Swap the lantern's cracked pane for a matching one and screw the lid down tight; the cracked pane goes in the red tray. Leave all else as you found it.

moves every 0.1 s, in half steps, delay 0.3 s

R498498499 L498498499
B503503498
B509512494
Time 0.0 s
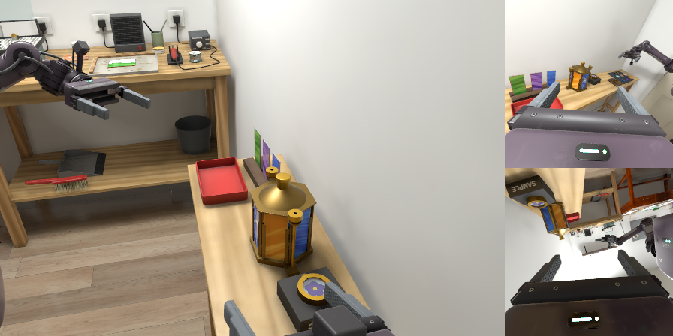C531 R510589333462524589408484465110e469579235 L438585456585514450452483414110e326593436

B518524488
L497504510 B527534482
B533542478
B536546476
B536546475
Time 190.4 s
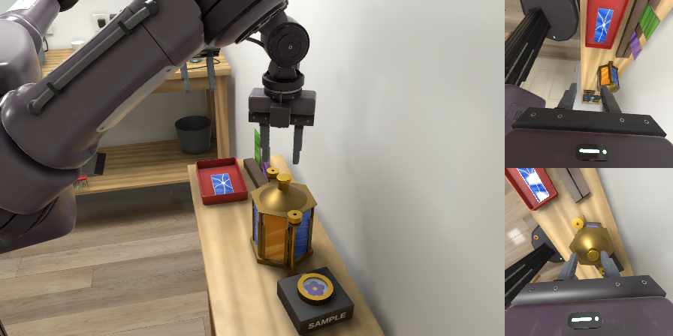C531 R515597419500600500599500487045e497510347 L473583475514580441597499522045e387533512

R511514441500464500500
R511510450500470500500
R507508461500470500500e505512476
R503504479498444499500e505510489
R499502493498414499500e499498506
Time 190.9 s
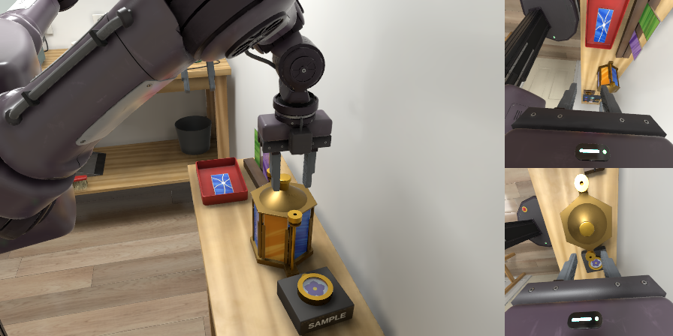C531 R519600403499600500597501522045e496509333 L473583475514580441597499522045e386533512

R498498499500400500500e501500507
R498498499500404500500
R499498497500440500500
R499498497501478498500
hold
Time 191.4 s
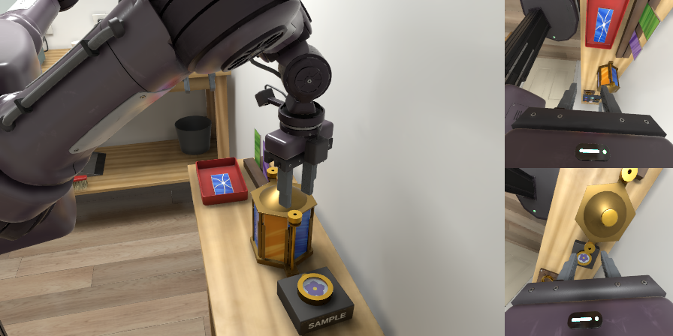C531 R520602398499600500566501575045e496510330 L473583475514580441597499522045e387533512

R499500497500500500500
hold
R499502497500500500490
R498518499
R497536501e522528506
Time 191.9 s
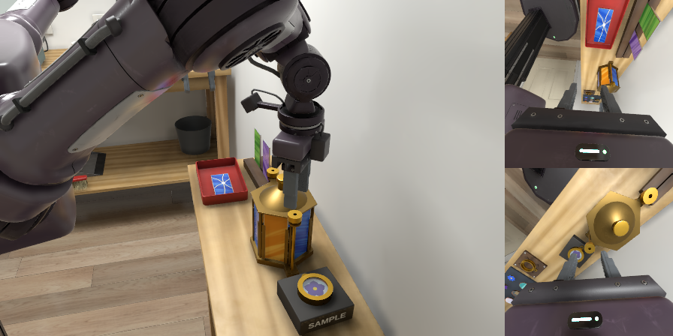C531 R521602398500600500543500590045e496509330 L473583475514580441597499522045e387533512

R497546501e529540505
R498546499
R499534497
R499522497502500501465
R496510498502502501500
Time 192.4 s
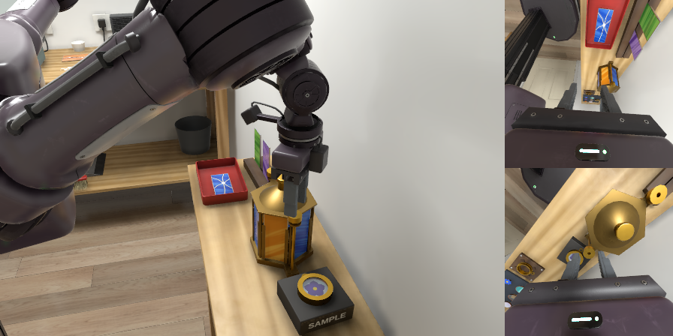C531 R520609399500600499543501590035e499514330 L473583475514580441597499522045e387533512

hold
R498502499500502500500
hold
hold
R498504499500544500500
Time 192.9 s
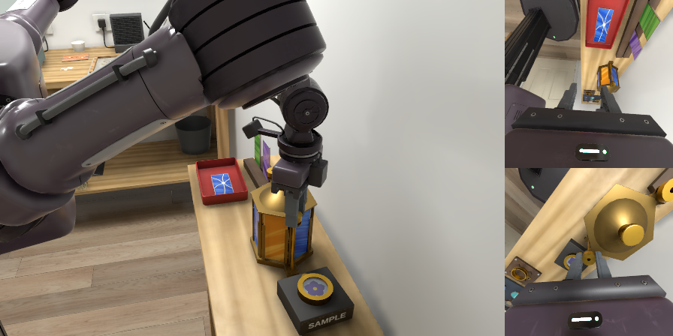C531 R520614399499600500544500590024e501517331 L473583475514580441597499522045e386533512

R498504499500586500500
R498504499500602500500e510518498
R498504499500604500500
R498504499500604500500
R498504499500604500500e510520498
R498502499500606500500
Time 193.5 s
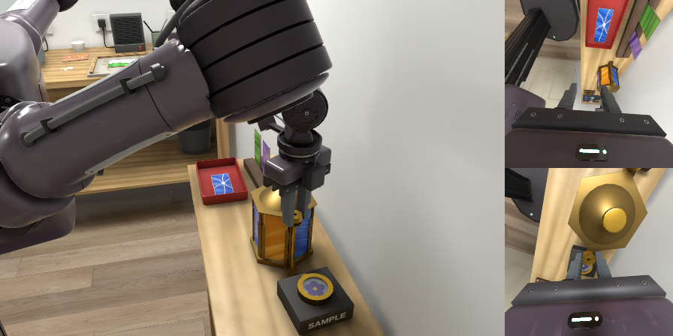C531 R520614399500600500582500557024e503520330 L473583475514580441597499522045e387533512

R499502497500604500500e507514499
R499502497500584500500e500498504
R497502496500558500500
R497500496500530500500e500496504
hold
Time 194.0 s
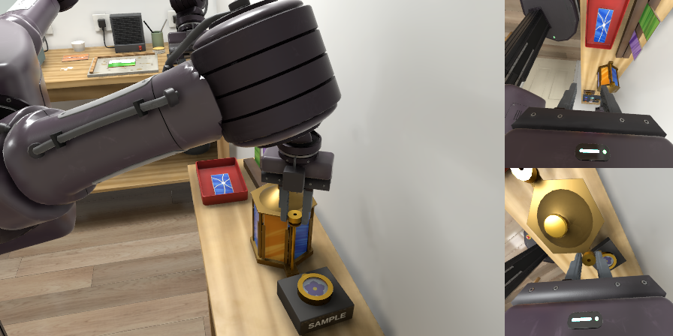C531 R520614399500600500594500466025e505525329 L473583475514580441597499522045e387533512

hold
hold
R497500496500526500500
R497500496500546500519
R497500496500536500500
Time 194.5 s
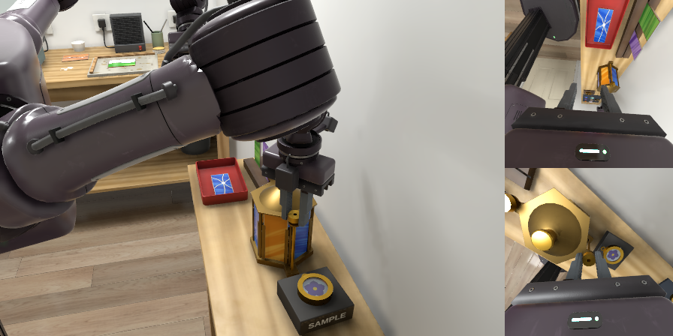C531 R521614399500600500582500443024e504523329 L473583475514580441597499522045e386533513

R498500499500518500500
hold
hold
hold
hold
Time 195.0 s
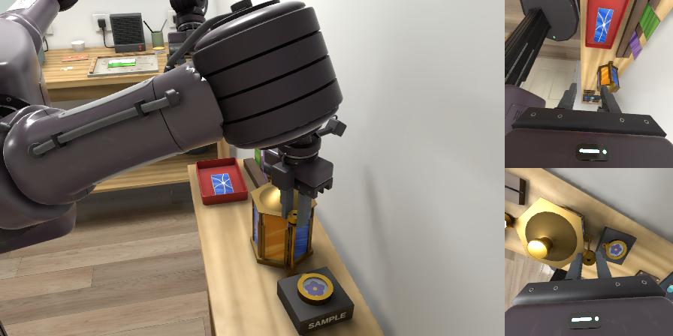C531 R520614399500600500568500427024e505525328 L473583475514580441597499522045e386533513

R499500497
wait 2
R499478497e493486501
R495456496501500498528e485470495
R480436486507500490500e475468464
R464426474514500480500e462464435
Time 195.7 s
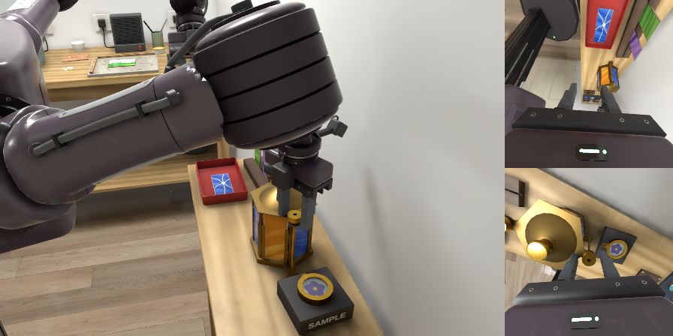C531 R520614399500600500567500426043e505525329 L473583475514580441597499522045e386533512

R454426467517500475500e453466422
R452432466518500476500e453482422
R460446472516500481500
R472460480510500485500
R486480491504500491500
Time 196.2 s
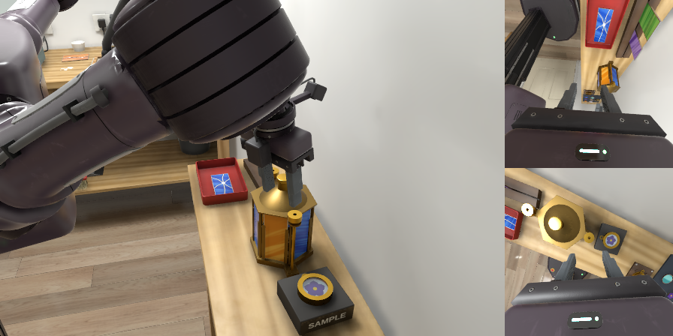C531 R513596393515598510567498426058e496516315 L473583475514580441597499522045e386533512

hold
hold
hold
R497498496
hold
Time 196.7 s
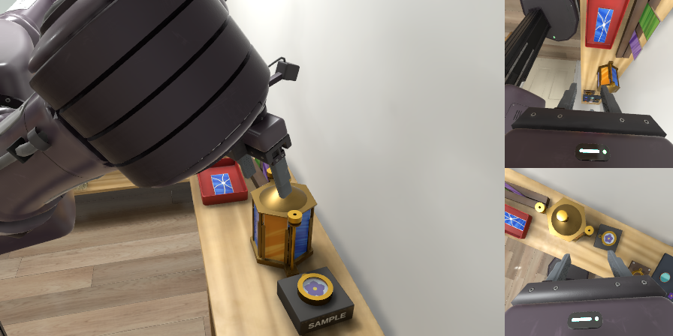C531 R508589390525595517566496425071e490516304 L473583475514580441597500522045e387533512

R496498498
R496496498
hold
hold
hold
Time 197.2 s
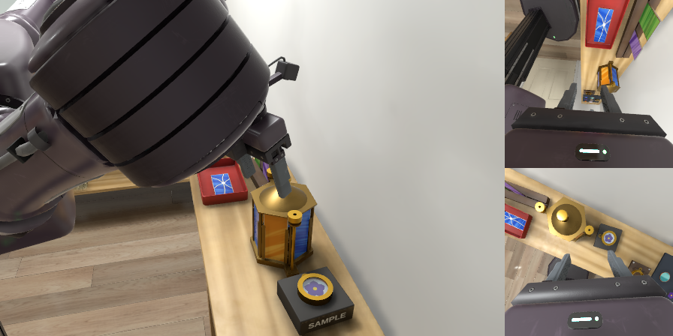C531 R508589390525595517566496425071e490516304 L473583475514580441597499522045e387533512

hold
hold
hold
hold
hold
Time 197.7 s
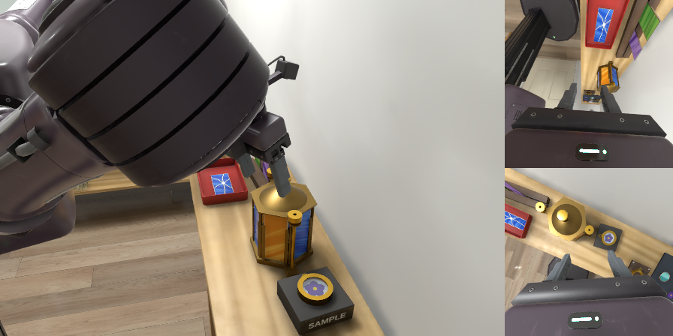C531 R508589390525595517566496425071e490516304 L473583475514580441597499522045e387533512

hold
hold
hold
hold
hold
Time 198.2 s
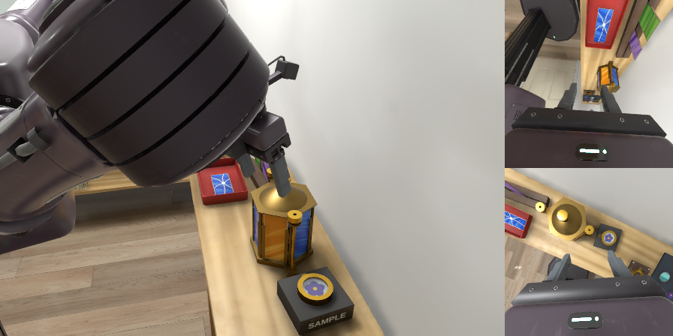C531 R508589390525595517566496425071e490516304 L473583475514580441597499522045e387533512

done
